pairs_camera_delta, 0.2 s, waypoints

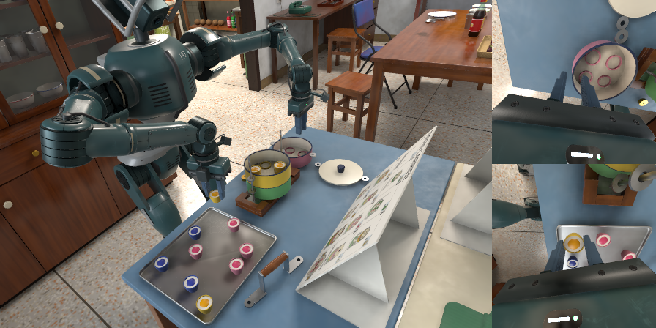R -90 85 903, 11 81 57, 92 13 -37, 35. L 205 -131 1157, 10 82 57, -60 51 -62, 27. Base. Camera 667, -11 -81 -57

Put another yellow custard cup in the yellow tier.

R: position x=+21 y=-59 z=+2 rotation rx=-0.3 ry=-1.9 rz=-1.4 grip=-5 | L: position x=+0 y=+0 z=+0 | base forward=+0 left=+0 turn_left=+0.0
